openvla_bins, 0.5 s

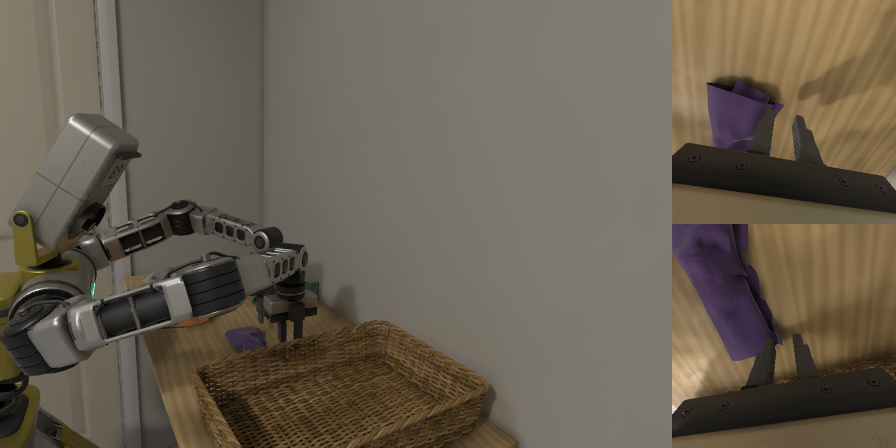R -105 277 1021, -3 98 20, 88 -7 47, 24. L -180 244 1173, -4 98 21, 88 -6 48, 24. Base. Camera 532, 4 -98 -21

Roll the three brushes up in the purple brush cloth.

127 145 132 128 128 128 55 127 146 129 128 128 128 56 128 128 128
